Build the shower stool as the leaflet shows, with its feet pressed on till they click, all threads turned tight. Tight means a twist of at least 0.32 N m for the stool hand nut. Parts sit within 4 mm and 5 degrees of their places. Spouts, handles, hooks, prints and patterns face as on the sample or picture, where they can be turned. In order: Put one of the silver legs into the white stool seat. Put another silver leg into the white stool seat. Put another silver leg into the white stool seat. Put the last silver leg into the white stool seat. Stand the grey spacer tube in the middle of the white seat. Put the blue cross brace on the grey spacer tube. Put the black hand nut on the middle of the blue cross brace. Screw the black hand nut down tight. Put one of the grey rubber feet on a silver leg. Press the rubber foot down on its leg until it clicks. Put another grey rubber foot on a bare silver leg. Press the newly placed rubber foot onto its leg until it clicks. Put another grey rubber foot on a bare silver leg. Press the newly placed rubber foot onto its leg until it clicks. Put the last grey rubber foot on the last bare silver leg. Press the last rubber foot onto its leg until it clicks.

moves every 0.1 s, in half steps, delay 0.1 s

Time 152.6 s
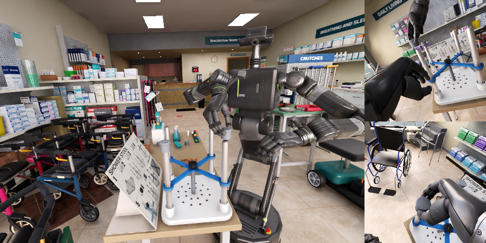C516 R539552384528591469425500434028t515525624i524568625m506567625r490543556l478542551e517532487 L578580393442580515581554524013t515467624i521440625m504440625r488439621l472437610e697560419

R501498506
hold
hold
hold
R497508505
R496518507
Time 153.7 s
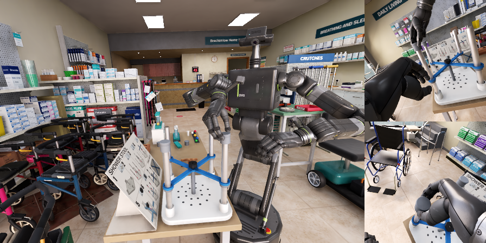C516 R538558385528591468425500434029t515524624i524568625m507567625r490543556l478542551e517536489 L578580393442580515581554524013t515467624i521440625m504440625r488439621l472437610e697560419

R499522504
R499516504
hold
R499508504
hold
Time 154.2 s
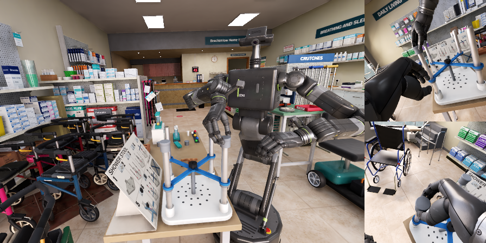C516 R538560384528590468425500434029t516523624i524568625m507567625r490543556l478542551e517537489 L578580393442580515581554524013t515467624i521440625m504440625r488439621l472437610e697560419

Rt501515497i498491498m500495499
R499502504t500505499i499497499m500498499
R499498504t500499500i500501500m500501500
R499498504t500499500i500501500m500501500
Rt500499500i500502500m500502500
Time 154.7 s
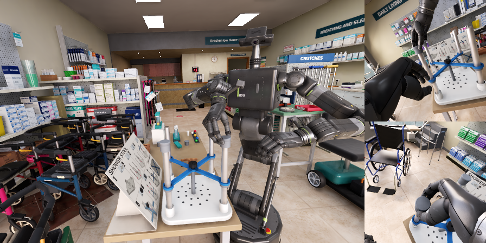C516 R538560385528591468425500434032t516521624i524570625m507568625r490543556l478542551e517537489 L578580393442580515581554524013t515467624i521440625m504440625r488439621l472437610e697560419

R499496504t500498500i500502500m500503500
Rt500495500i500506500m500507500r500499501l500499501
Rt499489500i500511500m500512501r500499502l500500503
R502492502t499491500i500510500m500511501r500498506l500499503
R502472502t499495500r500499504l501497504
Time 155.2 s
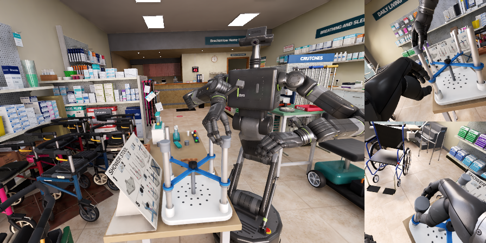C516 R538560385528591469425500434049t516514624i524578626m507577625r490542557l478541553e517537489 L578580393442580515581554524013t515467624i521440625m504440625r488439621l472437610e697560419

R498454500m500503500r500497504l501498505
R482448486r500499505l500500503
R467462471l500501503
R467490471l500500502e511476484
R479518482r500500502
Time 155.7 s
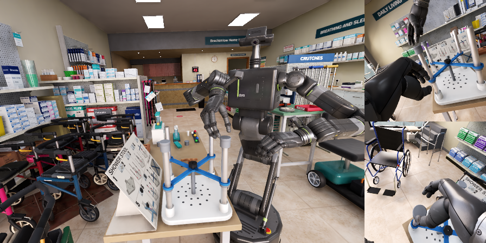C516 R534551380528591469425501434056t515511624i524582625m507582625r490540565l478540558e519530486 L578580393442580515581554524013t515467624i521440625m504440625r488439621l472437610e697560419

R489526494
R498524502
R499524504
R502532502
R500540500t497500500
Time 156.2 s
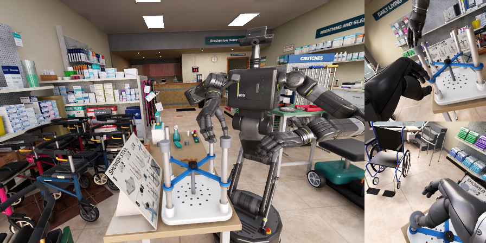C516 R532555379529590468425500434056t519511624i524582625m507582625r490540566l478539559e519532486 L578580393442580515581554524013t515467624i521440625m504440625r488439621l472437610e697560419

R500544500t494500501
Rt492500501
R502542498t490500501
Rt488500501
Rt487500500
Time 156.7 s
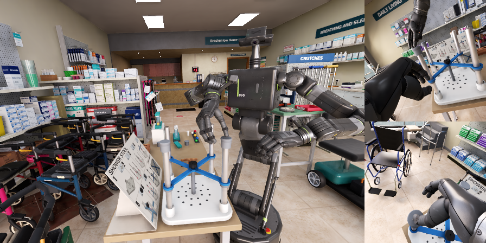C516 R532556379531590468425502434056t522511624i524582625m507582625r490540566l478539559e519532486 L578580394442580515581554524013t515467624i521440625m504440625r488439621l472437610e697560419

R503536496t486500500
R503516496t485500500
R500486500t484500500
R498450510499494504500t485499499
R495418526496486499500t489499499
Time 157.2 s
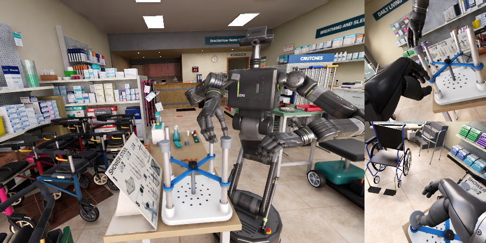C516 R533552379530590470426503433056t507512625i524582625m507582625r490540566l478539559e519530485 L578581392442580515581554524013t515467624i521440625m504440625r488439621l472437610e697560419

R495416548495474493500t505499500e461474531
R495442564496468489500t509499500
R493460576498462489500t510500500
R491472586500462490500
R491478598500462492500
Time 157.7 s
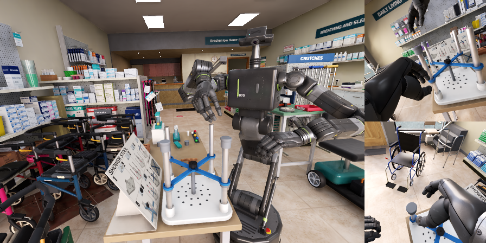C516 R531538395544587478447505415056t514511624i524582625m507582625r490540566l478539559e508529497 L578580393442580515581554524013t515467624i521440625m504440625r488439621l472437610e697560419

R491486608499462494500
R490490614496462497500
R489492616496464497500
R487496616498466498500
R488498614498466500500
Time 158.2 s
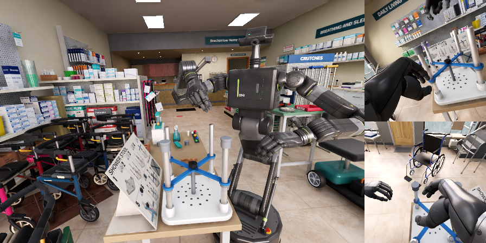C516 R529535423551585491476504403056t515511624i524582625m507582625r490540566l478539559e497536517 L578580393442580515581554524013t515467624i521440625m504440625r488439621l472437610e697560419

R487502616498468500500e475514587
R489502616498470500500
R489504616496470501500
R490504614496470501500
R487506616496472501500
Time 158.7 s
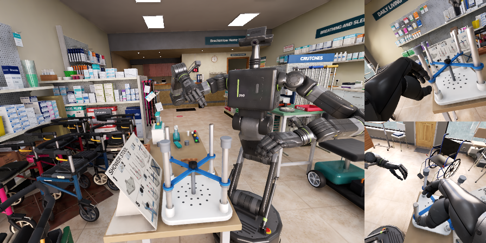C516 R526536452551586501502500400056t515511624i524582625m507582625r490540566l478539559e493539540 L578580393442580515581554524013t515467624i521440625m504440625r488439621l472437610e697560419

R488508614496472499500
R488512612496470499500
R488516612496470499500
R486522611496468501500
R486528609496468501500
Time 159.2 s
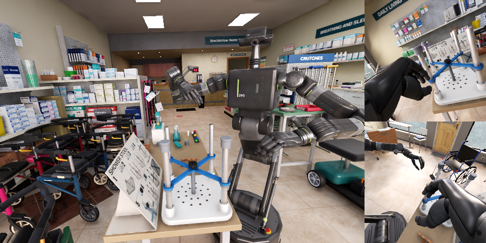C516 R522540481549587510528496404056t515511624i524582625m507582625r490540566l478539559e495541565 L578580393442580515581554524013t515467624i521440625m504440625r488439621l472437610e697561419

R487534607498466500500
R487540606498466500500
R486546601498464500500
R486552599498462502500e528458575
R485556595500462502500e526448566
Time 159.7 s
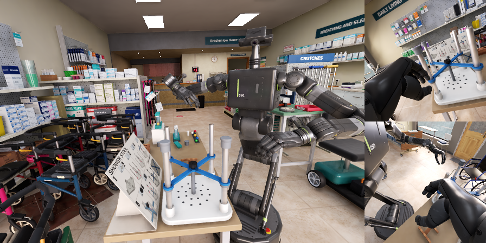C516 R519551508543588521555493417056t515511624i524582625m507582625r490540566l478539559e501534587 L578580393442580515581554524013t515467624i521440625m504440625r488439621l472437610e697560419

R486560591500462502500
R487566587500462502500
R486572583500460502500
R486576579500460502500
R487578575500460502500
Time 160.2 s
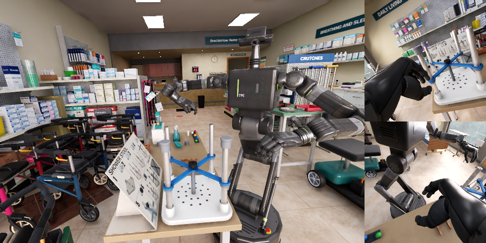C516 R515569531532588534580493440056t515511624i524582625m507582625r490540566l478539559e506520597 L578580393442580515581554524013t515467624i521440625m504440625r488439621l472437610e697560419

R488582573499460504500
R488584569499460504500
R489586565499462506500
R488588561497462505500
R489590557497460504500
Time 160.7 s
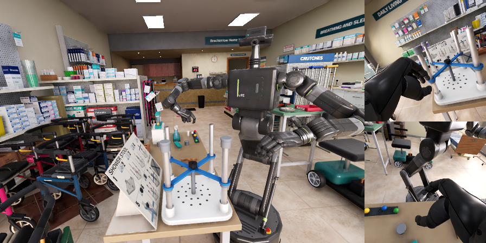C516 R511591549516590541596496471056t515511624i524582625m507582625r490540566l478539559e506521597 L578580393442580515581554524013t515467624i521440625m504440625r488439621l472437610e697560419

R489594555499460504500
R490598551499462506500
R491596545499466506500
R493594535499472504500
R495586524499482504500
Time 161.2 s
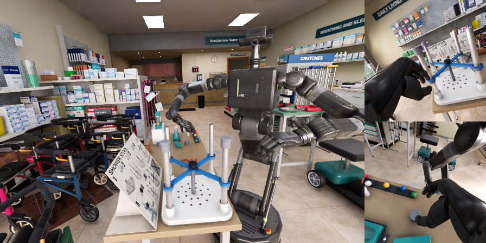C516 R508616562500590543600499502056t515511624i524582625m507582625r490540566l478539559e509536597 L578580393442580515581554524013t515467624i521440625m504440625r488439621l472437610e697560419

R498566510500490502500
R500544502
R500522498
hold
hold
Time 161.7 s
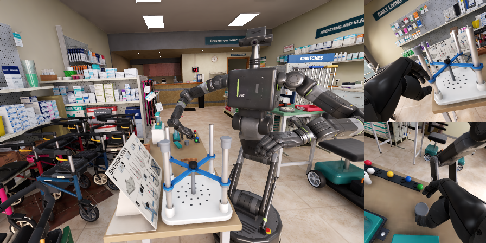C516 R507627564498591542600499506056t515511624i524582625m507582625r490540566l478539559e510544595 L578580393442580515581554524013t515467624i521440625m504440625r488439621l472437610e697560419

hold
hold
hold
R501498496
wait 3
R498518500t500505500i500495500m499495500
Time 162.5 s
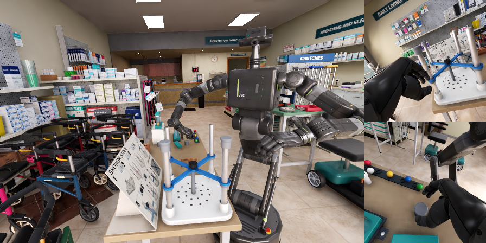C516 R507627563498591542600500506056t515511624i524582625m507582625r490540566l478539559e510544595 L578580393442580515581554524013t515467624i521440625m504440625r488439621l472437610e697560419

R498538502498498502500
R500542500t500505500i500495500m500495500
R500532500t500504500i500495500m500495500
R500518498t500504500i500495500m500495500
Rt500504500i500495500m500495500
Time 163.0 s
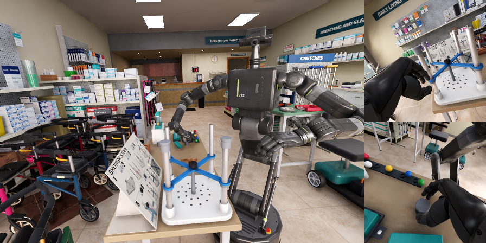C516 R507635564497591542600500507043t515517624i524576625m506576625r490540566l478539559e512550594 L578580393442580515581554524013t515467624i521440625m504440625r488439621l472437610e697560419

Rt500504500i500495500m500495500
Rt500504500i500495500m500495500
Rt500504500i500495500m500495500
Rt500499500i500499500m500495500
Rt500503499i499498499m500498499
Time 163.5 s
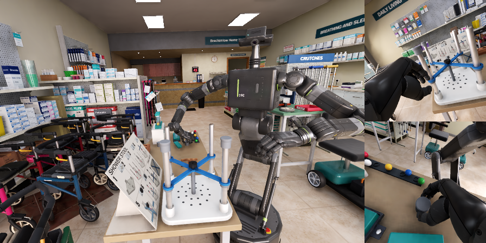C516 R507635564497591541600500507034t515520624i524569626m506569626r490540566l478539559e512550594 L578580393442580515581554524013t515467624i521440625m504440625r488439621l472437610e697560419

Rt501512498i499495499m500496498r500501498l501500498
Rt502520496i499491498m500494497r500500497
Rt502521495i499490498m500492497l501501497
Ri499489497m500490497r500500497
Rt501519495i498488497r500500497l501500498
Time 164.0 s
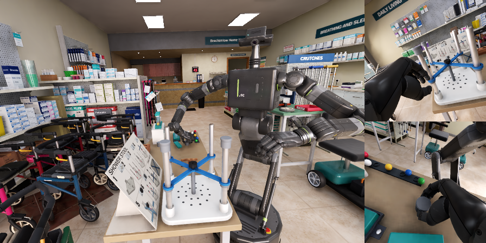C516 R507635564497591541600500507029t515524624i524568625m506568625r491540564l479540557e512550594 L578580393442580515581554524013t515467624i521440625m504440625r488439621l472437610e697560419

R500494498l500500498
R498472498r500500497l500500498
R499448496
R502428482500506500500r499500497l500501498
R507422463500514498500
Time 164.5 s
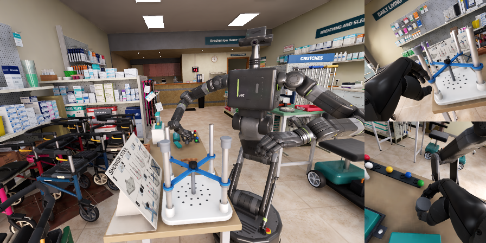C516 R507628563497591541600501507028t515524624i523567625m507567625r491540560l479540554e510544595 L578580393442580515581554524013t515467624i521440625m504440625r488439621l472437610e697560419

R511436433502526498500
R514458409502534500500r500501498l500501498
R517470393500538500500
R515470393500538500500
R512468396500538500500t503519495r500502499
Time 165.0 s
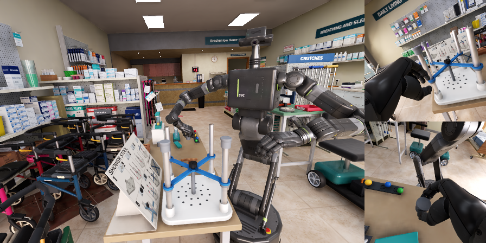C516 R511615543508591541598500481028t515524624i523567625m507567625r490541557l478542551e509550589 L578580393442580515581554524013t515467624i521440625m504440625r488439621l472437610e697560419

R512466398500540500500
R512464400500540500500
R509460402500540500500
R505456405500538500500
R502452409498538500500
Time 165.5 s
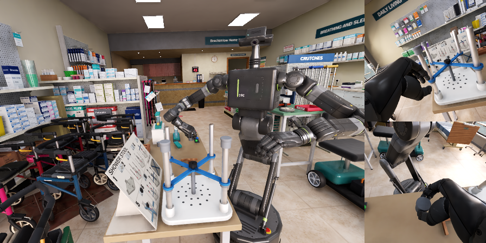C516 R514606517521591537586501449028t515524624i523567625m507567625r490542556l478542551e508558578 L578580393442580515581554524013t515467624i521440625m504440625r488439621l472437610e697560419

R499448410498538500500
R497442414500538500500
R494436417500540500500
R489428422500540500500
R483420429500538500500
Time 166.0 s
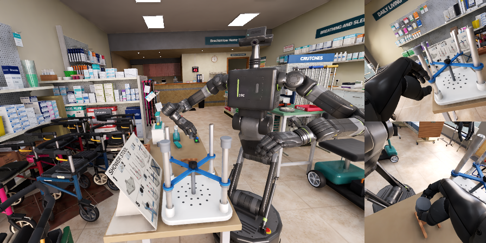C516 R514592494532591527564500423028t515524624i523567625m507567625r490542556l478542551e505560568 L578580393442580515581554524013t515467624i521440625m504440625r488439621l472437610e697560419

R478414435500538500500
R474412438498538500500
R469414441498538500500
R463416438500538500500
R460424433500538500500
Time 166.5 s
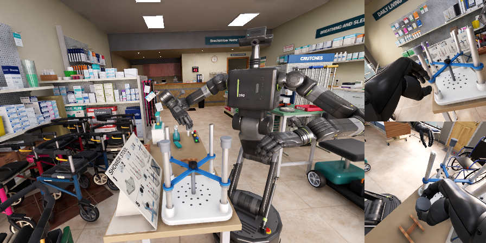C516 R508570476540591515534500406028t515524624i523567625m507567625r490542556l478542551e499555557 L578580393442580515581554524013t515467624i521440625m504440625r488439621l472437610e697560419

R455432428500538500500
R453442427498538500500
R452448425498540500500
R450456423500540500500
R445462418500538500500
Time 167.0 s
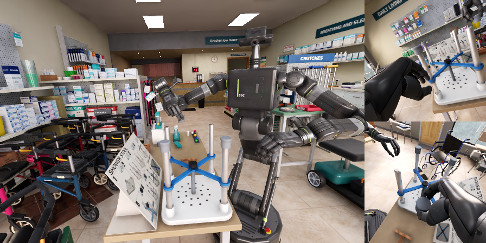C516 R496554457543590500501500400028t515524624i523567625m507567625r490542556l478542551e496549542 L578580393442580515581554524013t515467624i521440625m504440625r488439621l472437610e697560419

R445470418500538502500
R446480422500536502500
R454490434500530502500t501519495i499490497r500501500
R468506455500520502500
R484518478498512502500
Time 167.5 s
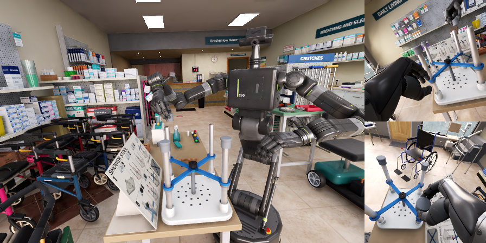C516 R482549436541590488471500404028t515524624i524567625m507567625r490543556l478542551e496543528 L578580393442580515581554524013t515467624i521440625m504440625r488439621l472437610e697560419

R493516495
hold
hold
hold
hold
hold
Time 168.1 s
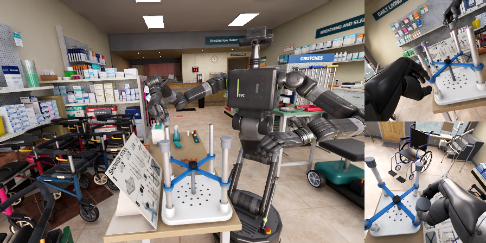C516 R481552434540590486468500405028t514524624i524567625m507567625r490543556l478542551e496544528 L578580393442580515581554524013t515467624i521440625m504440625r488439621l472437610e697560419

R503498505
R503498507
hold
hold
hold
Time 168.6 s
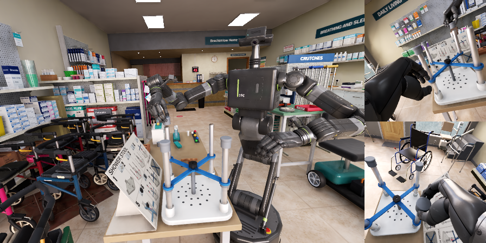C516 R481552435540590486468500405028t514524624i524567625m507567625r490543556l478542551e496544528 L578580393442580515581554524013t515467624i521440625m504440625r488439621l472437610e697560419

R500508502
R499520504t503519496i499491498
R499524504
R499520504
R502520502
R502524502
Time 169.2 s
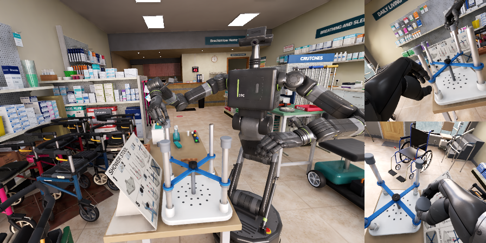C516 R481557435540590486468500405029t515523624i524568625m507567625r490543556l478542551e497547530 L578580393442580515581554524013t515467624i521440625m504440625r488439621l472437610e697560419

R502522502
R502520502
R502512502
hold
hold
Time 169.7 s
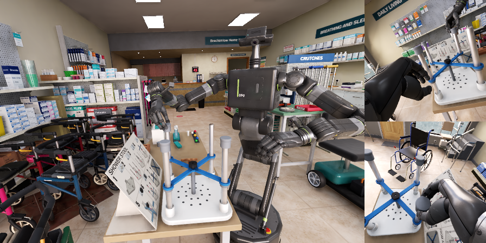C516 R481560435540590485468499405029t516523625i524568625m507567625r490543556l478542551e498549530 L578580393442580515581554524013t515467624i521440625m504440625r488439621l472437610e697560419

R499504504t500515496i499492498m499493497
R499498504t500505499i500497499m500498499
Rt500499500i500501500m500501500
R500498502t500499500i500501500
Rt500499500i500502500m500502500
R502496502t500498500i500502500m500502500
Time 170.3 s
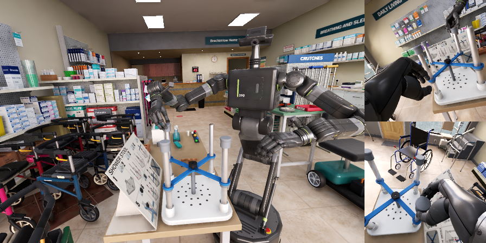C516 R481561435540590486468499405033t516521625i525569626m507568625r490543556l478542551e497549530 L578580393442580515581554524013t515467624i521440625m504440625r488439621l472437610e697560419

Rt500495500i500506500m500507500r500499501l500499501
R502492502t499490500i499511500m500512500r500500503
R502474502i499511500m500512500r500499504l500498505e492482498
R500454498r500497505l500499504
R494448480r500498506l501498504
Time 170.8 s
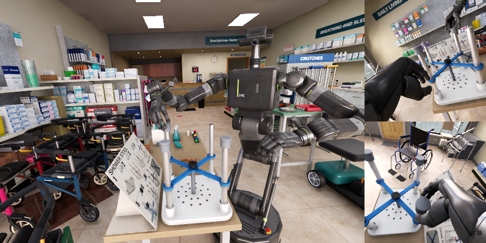C516 R481557435540590486468499405054t515512625i524581626m507581625r490542559l478540554e496546530 L578580393442580515581554524013t515467624i521440625m504440625r488439621l472437610e697560419

R490460459l501499504
R490488459r500501503l501500504
R493516472t500501500r500500502l500500502
R496528489l500500501
R500526498
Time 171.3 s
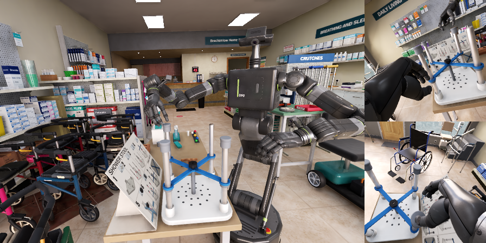C516 R479554427541590486468500405057t515511625i524583626m507583625r490541565l479539559e498542521 L578581393442580515581554524013t515467624i521440625m504440625r488439621l472437610e697560419

R501524504
R502532502t498501500
R502540500t496500500
R502546500t494500500
Rt492500500
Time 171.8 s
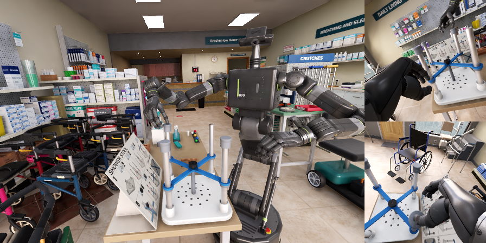C516 R478555427541590486468499405057t521511624i524583626m507583625r490540566l479539559e498542521 L578580393442580515581554524013t515467624i521440625m504440625r488439621l472437610e697560419

Rt490500500
R504542499t487500501
Rt486500501
R504536499t485500501
R504516501t484500500
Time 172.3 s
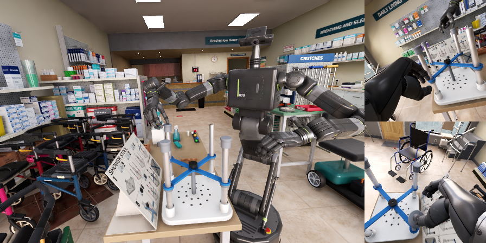C516 R478555427541590487468501405057t521511624i524583626m507583625r490540566l479539559e498542520 L578580393442580515580554524013t515467624i521440625m504440625r488439621l472437610e697560419

R501490504t483500499
R489464522495500505500
R476446550492500509500t489499499
R468468581489500512500t505499500
R462506600489500516500t510499501
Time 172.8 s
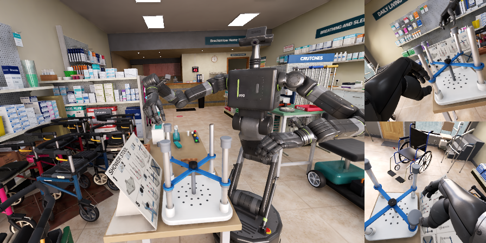C516 R476548433538591485468498405057t504511624i524583626m507583625r490540566l479539559e495541528 L578581392442580515581554524013t515467624i521440625m504440625r488439621l472437610e697560419

R461532606491500516500
R461536604491500515500t505500500
R463538603491502515500
R465542603493504515500e514516615
R468544602495506517500t501500500e518506614
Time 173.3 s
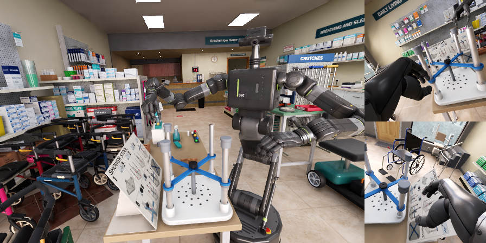C516 R465557459524594477468485406057t514511624i524583626m507583625r490540566l479539559e496549556 L578580393442580515581554524013t515467624i521440625m504440625r488439621l472437610e697560419

R470548600496506518500
R474554601496508518500
R476560599498512518500
R481564594500516520500
R486568589502518521500e541456602
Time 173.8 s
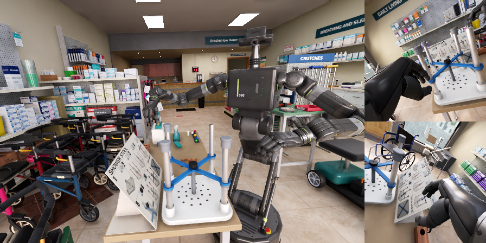C516 R457571485506596472464476410057t515511624i524583626m507583625r490540566l479539559e505546585 L578580393442580515581554524013t515467624i521440625m504440625r488439621l472437610e697560419

R494572580506522520500
R500574571509524518500e536468564
R504574572513526517500e543504549
R503574578515528515500e557540542
R500568584517532516500
